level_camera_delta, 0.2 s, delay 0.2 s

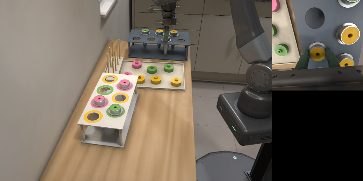R 157 622 1308, 0 100 0, 13 0 99, 41. Base. Camera 737, 0 60 80, 100 1 0

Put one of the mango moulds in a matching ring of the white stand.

R499471500500500500490
